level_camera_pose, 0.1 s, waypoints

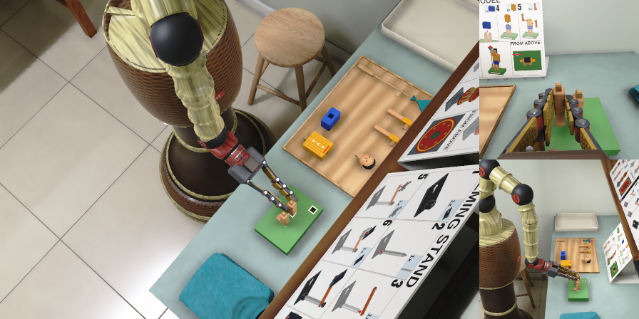R -43 1439 515, 69 43 -58, -64 0 -77, 19. Base. Camera 1541, -11 91 41, 99 12 0
R489860379569543442436500423019 B500500500

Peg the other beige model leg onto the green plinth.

R489862379569543442436500423009 B501500500
